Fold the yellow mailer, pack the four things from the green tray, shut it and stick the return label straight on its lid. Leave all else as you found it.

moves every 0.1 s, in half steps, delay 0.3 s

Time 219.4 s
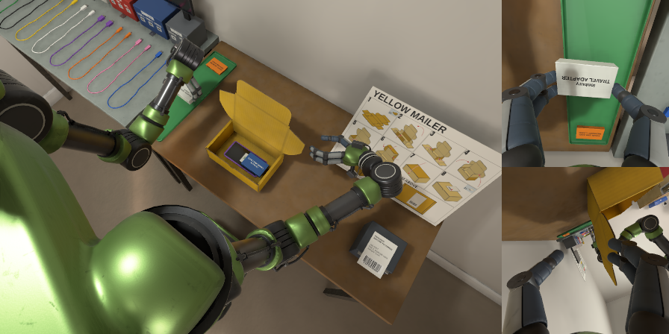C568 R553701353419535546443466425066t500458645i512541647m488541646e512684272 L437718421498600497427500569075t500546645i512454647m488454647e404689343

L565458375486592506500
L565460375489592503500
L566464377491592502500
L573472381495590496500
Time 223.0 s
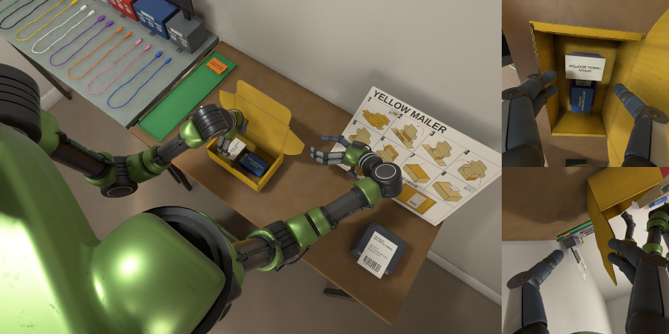C568 R553701353419535546443466425066t500458645i512541647m488541646e512684273 L483708363501600502561497579084t500551645i512450647m488450647e398693323

L479364546502472484500
L489372561499464481500
L501382577493458479500
L515400596491452479500
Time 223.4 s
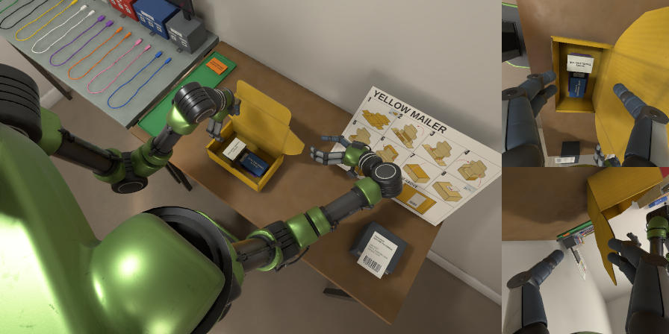C568 R553701353419535546443466425066t500458645i512541647m488541646e512684273 L478683367508599507554490584084t500551645i512450646m488450647e410691328

L527418611490450478500
L534438622489448480500
L538454629488448482500
L539472636489450487500
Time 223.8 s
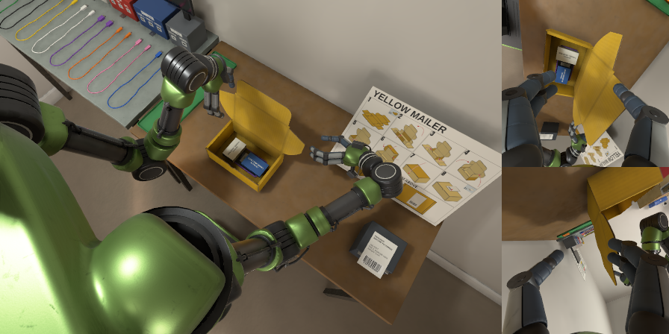C568 R553701353419535546443466425066t500458645i512541647m488541646e512684272 L480665380517598507532488594084t500551645i512450646m488450647e425684340

L537488639489450488500
L533504640488452490500
L527520641489452495500
L519536638488454497500
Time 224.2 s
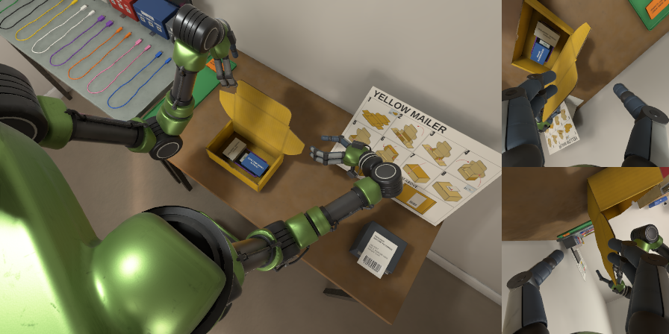C568 R553701353419535546443466425066t500458645i512541647m488541646e512684272 L486658400524597506504493600084t500551645i512450646m488450647e433675353

L510552634490456499500
L499566627491456502500
L489578620491458504500
L479590612492460506500
